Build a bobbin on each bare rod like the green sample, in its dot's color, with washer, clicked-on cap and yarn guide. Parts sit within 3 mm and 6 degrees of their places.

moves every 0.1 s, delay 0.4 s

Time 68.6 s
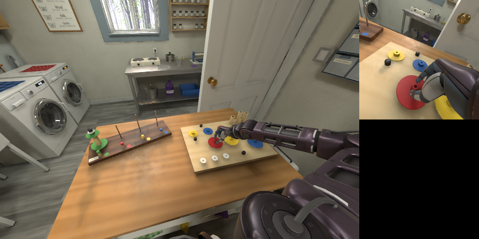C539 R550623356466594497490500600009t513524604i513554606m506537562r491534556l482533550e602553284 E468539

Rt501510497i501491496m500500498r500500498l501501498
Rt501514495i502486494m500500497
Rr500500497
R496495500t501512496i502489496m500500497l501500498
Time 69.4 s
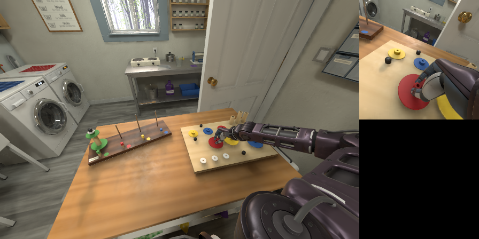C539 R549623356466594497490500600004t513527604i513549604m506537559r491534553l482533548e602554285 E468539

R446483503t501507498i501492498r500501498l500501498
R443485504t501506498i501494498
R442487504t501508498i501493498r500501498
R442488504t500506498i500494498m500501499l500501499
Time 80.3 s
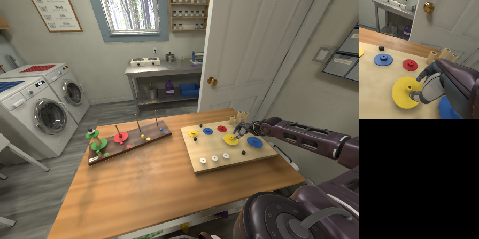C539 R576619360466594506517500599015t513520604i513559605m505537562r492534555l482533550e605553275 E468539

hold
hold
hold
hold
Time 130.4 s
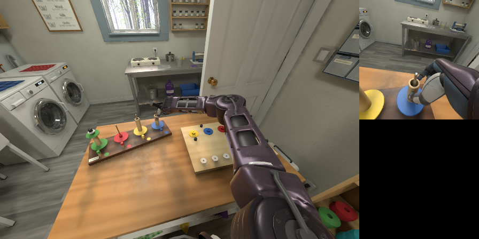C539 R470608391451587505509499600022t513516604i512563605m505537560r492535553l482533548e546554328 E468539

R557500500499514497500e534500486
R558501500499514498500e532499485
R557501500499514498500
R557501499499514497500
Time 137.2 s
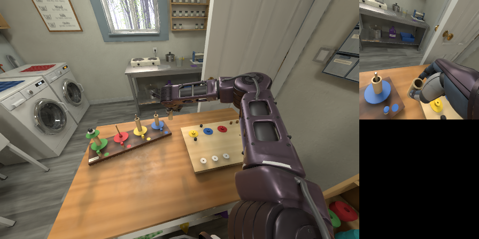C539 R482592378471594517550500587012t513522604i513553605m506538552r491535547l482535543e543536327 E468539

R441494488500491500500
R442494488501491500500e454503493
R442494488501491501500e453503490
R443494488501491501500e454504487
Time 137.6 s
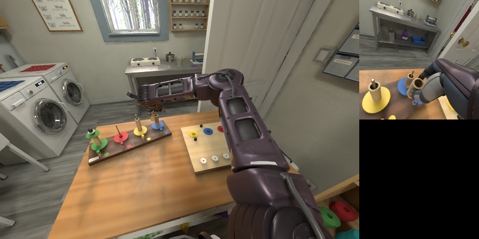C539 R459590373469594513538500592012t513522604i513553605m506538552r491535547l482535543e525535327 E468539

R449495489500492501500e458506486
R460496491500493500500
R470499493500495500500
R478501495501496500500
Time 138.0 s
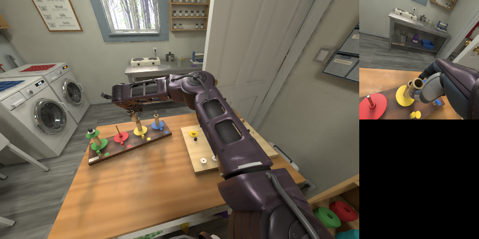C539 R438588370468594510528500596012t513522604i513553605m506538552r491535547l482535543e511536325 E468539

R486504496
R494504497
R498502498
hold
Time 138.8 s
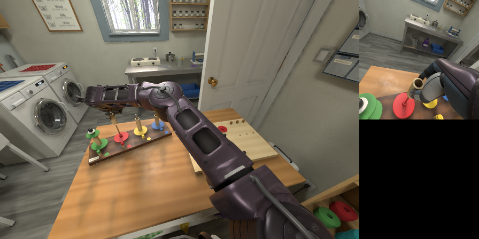C539 R417589365467594506517500599012t513522604i513553605m506538552r491535547l482535543e493541318 E468539

Rt502516495r500501499
R501499498
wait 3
R499503499
R499509500
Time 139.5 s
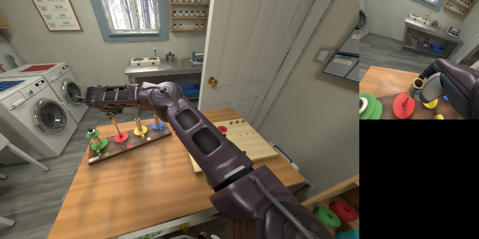C539 R417589365467594506517500599011t513522604i513554605m506538552r491536547l482535543e493540318 E468539

R499519500
R499527499
R499533498
R500534498
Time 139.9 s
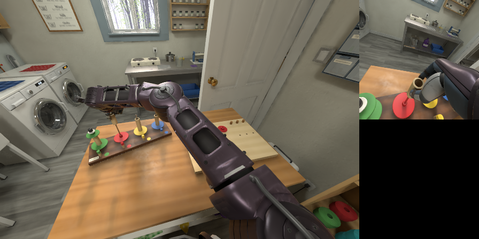C539 R417590366467594506517500599011t513522604i513554605m506538552r491536547l482535543e493541318 E468539

R500529499
R500520499
R500512499
R500508498500499501500
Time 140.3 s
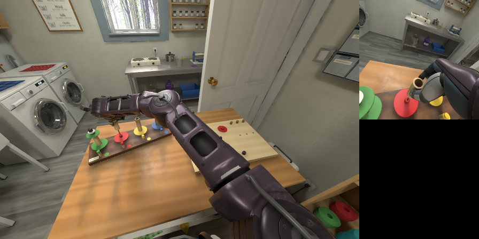C539 R417603366467594506517500599011t513522604i513554605m506538552r491536547l482535543e492549319 E468539

R500505499500496501500
R500504499500493500500
R500503500500490500500
R500503499500488500500
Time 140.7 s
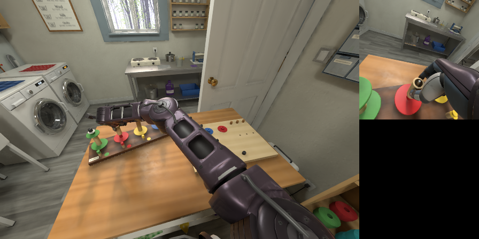C539 R417609366466594506516500599011t513522604i513554605m506538552r491536547l482535543e492553319 E468539

R500503499500487500500
R500503499500488500500
R499506499500492500500
R500508499
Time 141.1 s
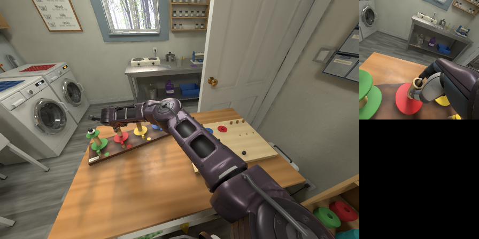C539 R417611366466594501504500600011t513522604i513554605m506538552r491536547l482535543e495554320 E468539

R500506499
hold
hold
hold
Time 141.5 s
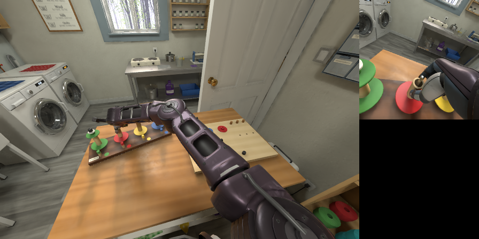C539 R417614366466594497492500600011t513522604i513554605m506538552r491536547l482535543e497556321 E468539

Rt500508498i501492498
Rt500501500i500499500
Rt500498500i500502500
Rt500496500i500504500
Rt500496500i500504500
Ri500503500
Rt500499500i500503500m500499504r500499503l500500502
Rt500501500m500498506l500499503
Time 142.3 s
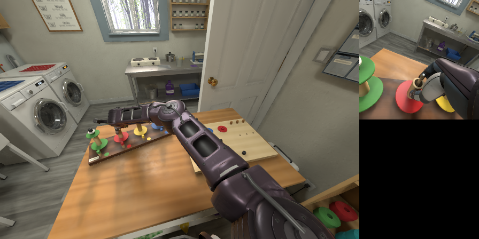C539 R417614366466594497492500600013t513521604i512555606m506538552r491536547l482535543e497556321 E468539

R500494499t500498500i500504500m500499507r500498506l500498505
R500484499m499500506r500499503l500499503e501488501
R502469499r500500502l500500503e505478502
R505455499500499500500m500500503r500500502
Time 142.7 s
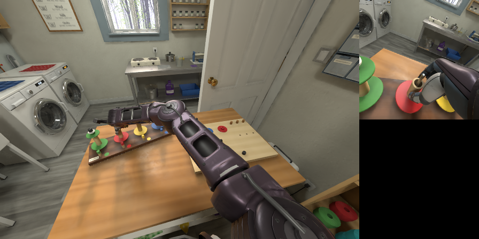C539 R417614366466594497492500600019t513517604i512560606m506537554r491535548l482535544e497556321 E468539

R514450499500498500500t500501500i500499499r500499502
R525451501500497500500m500500501r500499502l501500501
R537464503500496500500i500499500r500500502
R548480504500495500500e552484512
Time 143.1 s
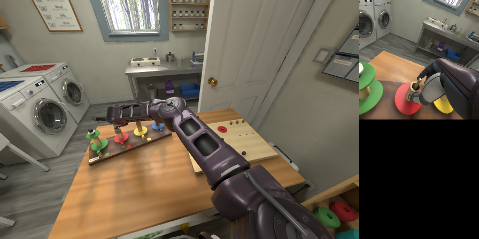C539 R418607366466594497492500600022t513516604i513563606m505537561r491534552l481533548e499549322 E468539

R553497505500494500500l500500501e556493510
R555508505500494500500i500499500e557501507
R555514505500494500500e556507504
R554516504499494499500l500499500e554509500
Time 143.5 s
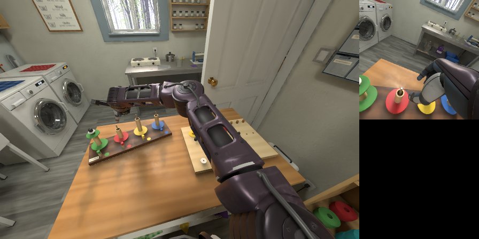C539 R429589367466594496488500599020t513517604i513562605m505537562r492533555l482533549e515540327 E468539

R554516504499494499500e551510497
R555516504500494500500e551509493
R554515504500494500500
R554515505500494500500
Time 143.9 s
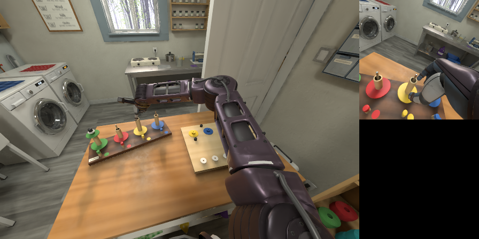C539 R451593369466594494480499598020t513517604i513562605m505537562r492534555l482533550e538541329 E468539

R554515505500494500500
R554515505500494500500
R554515504500494499500
R555516505500494499500
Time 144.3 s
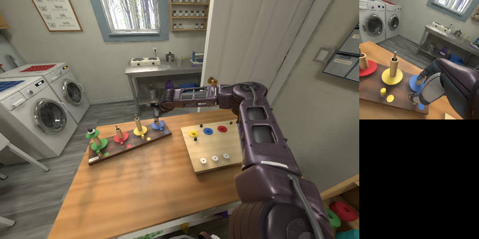C539 R473599371467594490472500596020t513517604i513562605m505537562r492534555l482532550e557545325 E468539

R554516505500494500500
R554517505500494500500
R551520504500494500500
R545524504500494500500
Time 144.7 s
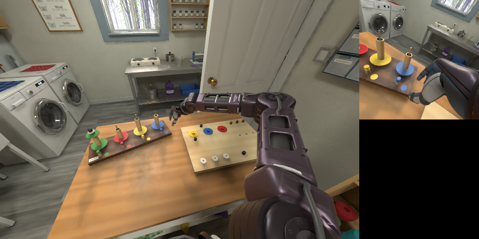C539 R495606373468594488464500593020t513517604i513562605m505537562r492534555l482532550e573550318 E468539

R534525503
R520524502500497499500
R509519500
R502511499
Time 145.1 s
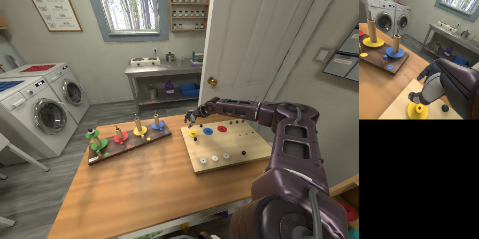C539 R517613376469594485456500590020t513517604i513562605m505537562r492534555l482532550e582555311 E468539

R500504499
hold
hold
hold
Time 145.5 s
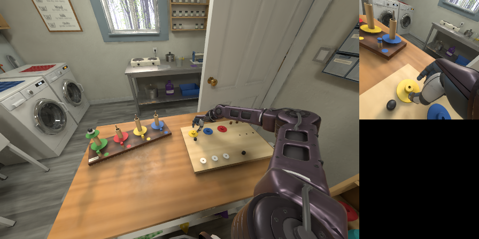C539 R525622376470594483453500588020t513517604i513562605m505537562r492534555l482532550e582557311 E468539

hold
R498500499
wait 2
R499499499
hold
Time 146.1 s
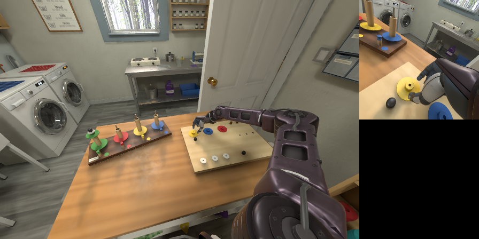C539 R524623377470594483453500588020t513517604i513562605m505537562r492534555l482532550e582557311 E468539

hold
R494501497
R491504495t500504500i500495500e498497502
R491508495
R495510497t500504500i500495500
R498508498t500504500i500494500
Rt500504500i500494500
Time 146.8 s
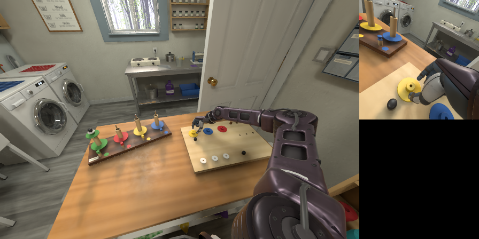C539 R523623376470594483453500588020t513517604i513562605m505537562r492534555l482532550e581557311 E468539

Rt500504500i500494500
R499500498t500504500i501494500
Rt500502500i501496499
Rt500507498i501492497m500500498r500500499l501501499
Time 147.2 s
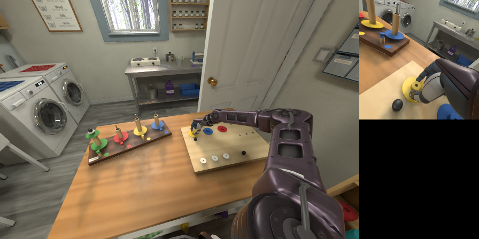C539 R521627375470594484453500588011t513522604i513554606m505537562r492534555l482532550e580557312 E468539

Rt501512496i502488495m500500497r500500497l501500498
R500498499
R500493499t501513497i502487496m500500497l501500498
R499485499t501512497m500500497r500500498l501500498
R499477499r500500498
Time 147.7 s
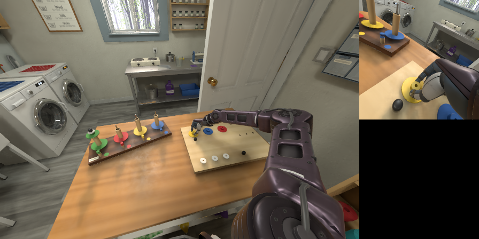C539 R521627375470594484453500588009t513523605i513552606m505537561r492534555l482533549e580557312 E468539

R492473499m500500497r500500498l500500498
R480473500t501508498i501491497r500500498l500500498
R465474500t500505499i500495499m500500498r500501498
R454476501l500501499
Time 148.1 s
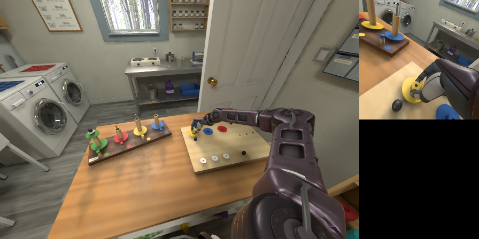C539 R522623375470594483453500588008t513524604i513552605m505537558r492534552l483533547e581556311 E468539

R447476501t500506499e474487518
R445477501i501494498m500500501r500501500l500501500e468484520
R445478501
R446479501
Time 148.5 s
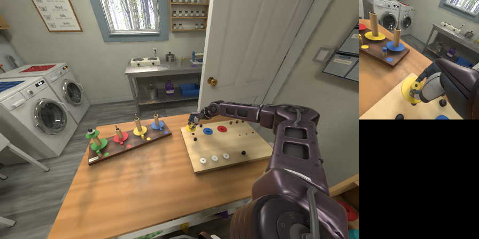C539 R512613376470594484453500588009t513523604i513552606m505537555r492534550l482533545e577553315 E468539

R446478501
R445477501
R445478501
R445478501e455487509
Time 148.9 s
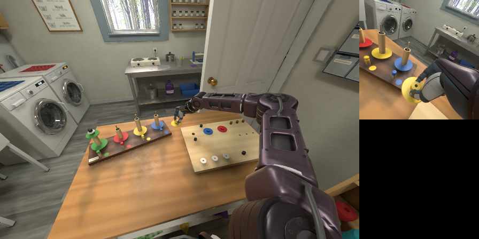C539 R491604377470594483453501588009t513523605i513552605m505537556r492535549l482534545e564547322 E468539

R446479500e453488507
R446479501e451491504
R452483500e456495501
R461487500
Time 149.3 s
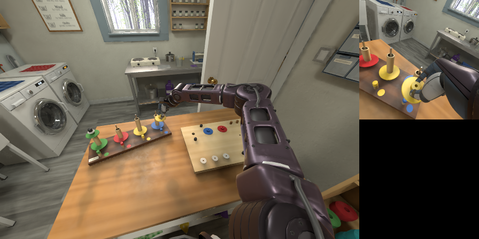C539 R472596377470594483453501588009t513523605i513552605m505537556r492535549l482534545e551544327 E468539

R472492500l500500501
R479497500
R486501499
R493503499
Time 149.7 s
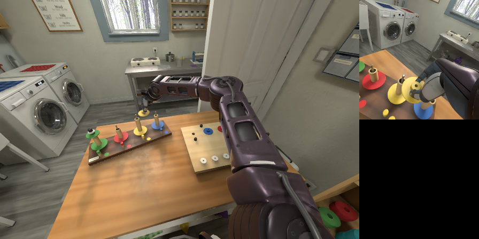C539 R449588378470594483453501588009t513523605i513552605m505537556r492535549l482534545e528540328 E468539

R499503499
hold
hold
hold
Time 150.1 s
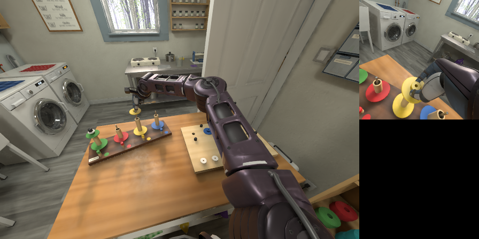C539 R441587379470594483453501588009t513523605i513552605m505537556r492535550l482534545e522541328 E468539

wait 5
R501500498
R501502499
R501504499501500500500
R500505499
R499505498
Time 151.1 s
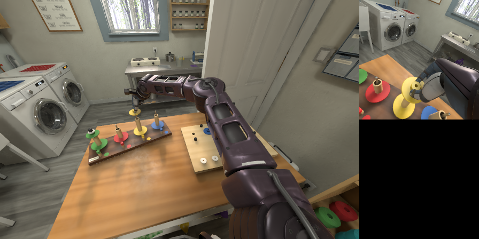C539 R441588379470594484453500588009t513523605i513552605m505537556r492535550l482534545e522541328 E468539

R499505498
R499505498
R500504499
R500504499
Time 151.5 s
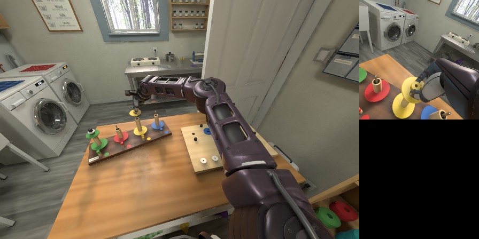C539 R442590379469594484453500588009t513523605i513552605m505537556r492535550l482534545e523542328 E468539

R500505498
R500505498
R500505498
R500505499
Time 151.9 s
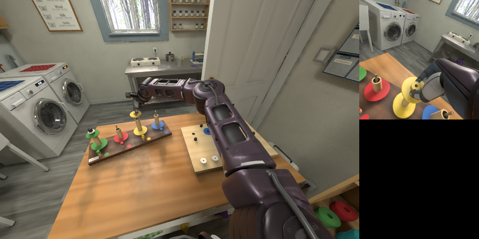C539 R441592379470594484453500588009t513523605i513552605m505537556r492535550l482534545e522543329 E468539

R500505499
R500505498
R500505498
R500505499
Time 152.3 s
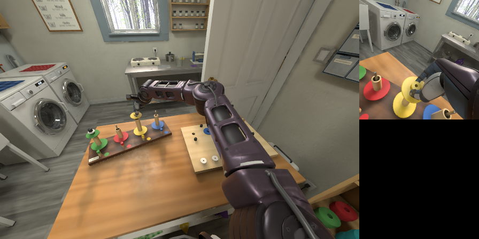C539 R441595379470594484453500588009t513523605i513552606m505537556r492535550l482534545e522544329 E468539

R500505499
R500504498
R500500499t500507498i501493498
Rt500508498i501491498m500500499l500500499
